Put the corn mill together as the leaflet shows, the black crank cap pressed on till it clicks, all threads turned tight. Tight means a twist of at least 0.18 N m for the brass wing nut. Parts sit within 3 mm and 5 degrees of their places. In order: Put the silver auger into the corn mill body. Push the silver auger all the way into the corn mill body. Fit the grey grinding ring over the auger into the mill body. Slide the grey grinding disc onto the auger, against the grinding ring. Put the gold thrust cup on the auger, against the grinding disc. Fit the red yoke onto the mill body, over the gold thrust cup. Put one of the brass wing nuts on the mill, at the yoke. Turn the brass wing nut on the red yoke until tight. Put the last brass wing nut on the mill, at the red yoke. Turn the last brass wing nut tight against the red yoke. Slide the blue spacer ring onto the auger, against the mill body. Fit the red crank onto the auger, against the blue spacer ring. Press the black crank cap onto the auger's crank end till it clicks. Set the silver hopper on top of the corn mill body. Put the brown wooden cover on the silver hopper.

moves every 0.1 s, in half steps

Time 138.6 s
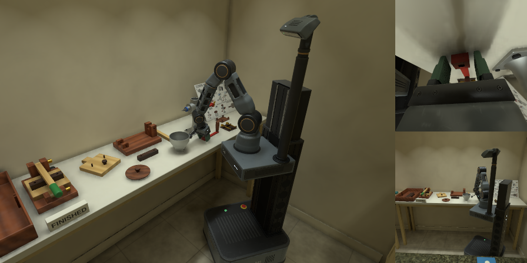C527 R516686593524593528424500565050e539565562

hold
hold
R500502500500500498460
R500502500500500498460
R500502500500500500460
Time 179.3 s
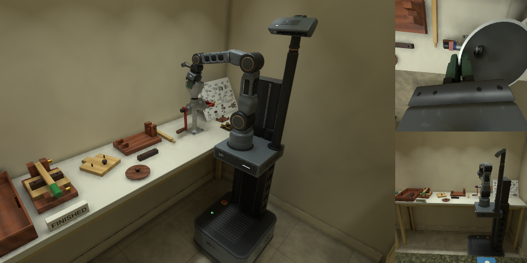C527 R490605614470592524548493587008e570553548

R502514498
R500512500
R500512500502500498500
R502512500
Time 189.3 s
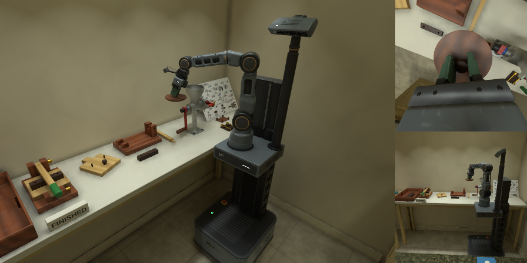C527 R470604579463593508524501597026e568553550

R546456586502524498500
R547458588502524498500
R547460590500524500500
R547464590500526500500
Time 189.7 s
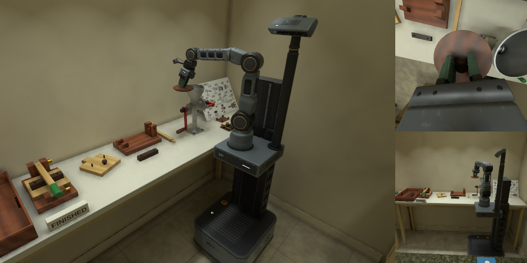C527 R481595598465593515541501591026e571553549

R549470592502530500500
R549478592502532498500
R547486588500534498500
R544496580500536500500
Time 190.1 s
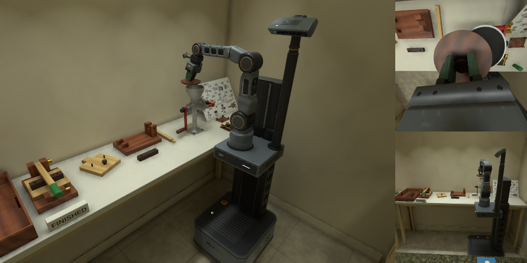C527 R491591617470593522562501578026e569553549

R537510567502528500500
R528522552502516498500
R518528533
R507524515500502500500
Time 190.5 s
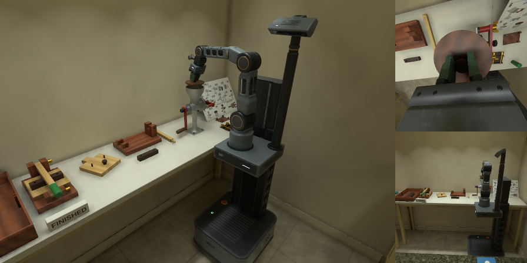C527 R497596626473593526570500572026e567553551

R504514504
hold
R500500500
hold
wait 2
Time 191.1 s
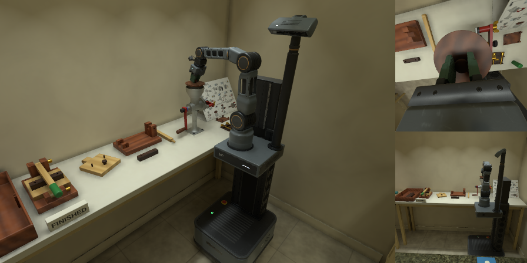C527 R497597627473593526570500571026e567553551

R500508500
R500514500
R500514500
R500510500
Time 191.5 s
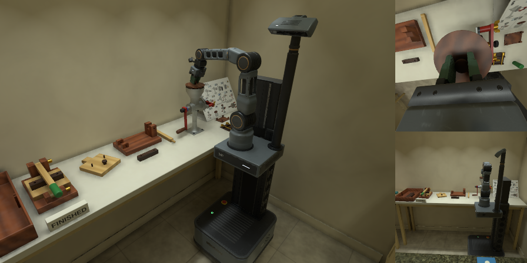C527 R497600627473593526570500571026e567553551

R500510500
R500510500
R500510498
R500508498
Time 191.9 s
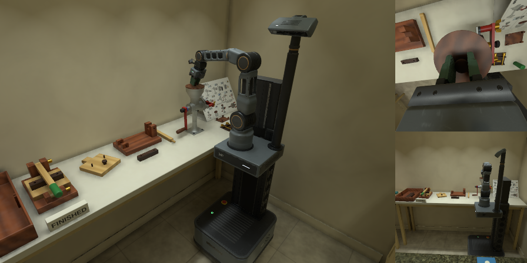C527 R497602627473593526570500571026e567553551

hold
hold
R500502500500500500519
hold
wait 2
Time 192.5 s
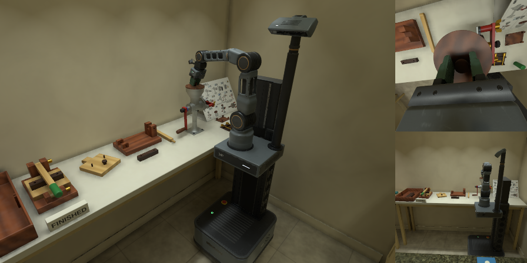C527 R497602627473593526570500571039e567553551

hold
hold
R500490500
R502472498
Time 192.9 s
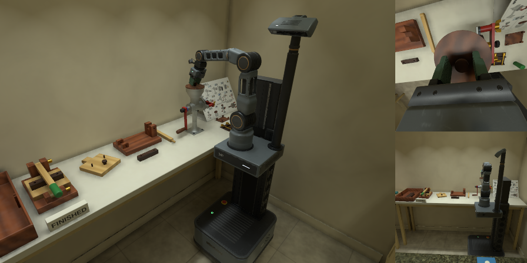C527 R497601626473593526570500571045e567553551

R511458489
R524448474
R537448461
R546462451
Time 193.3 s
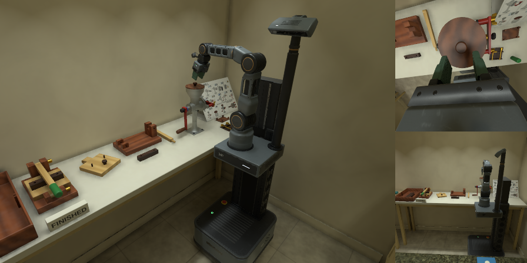C527 R503590620473593526570500571045e572553546

R546476451
R542486455
R531494466
R520498479
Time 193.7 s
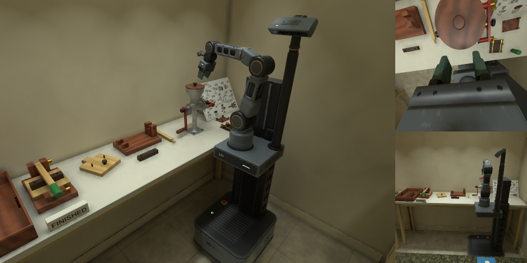C527 R511587611473593526570500571045e580555536

R509500491
R502500496
hold
hold
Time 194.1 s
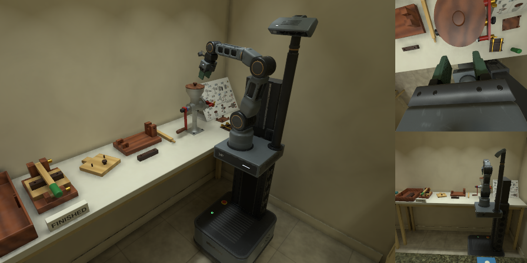C527 R512587610473593526570500571045e581556535

hold
hold
hold
hold
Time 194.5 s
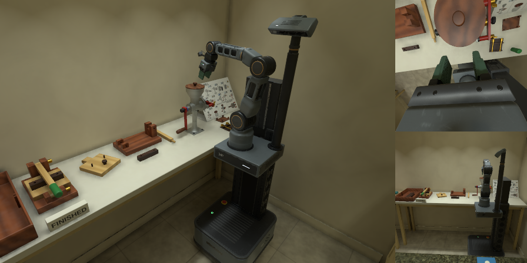C527 R512587610473593526570500571045e581556535

hold
hold
hold
hold
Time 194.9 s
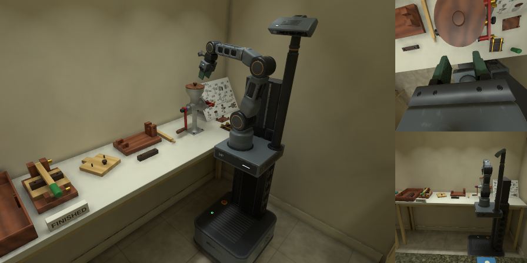C527 R512587610473593526570500571045e581556535

done
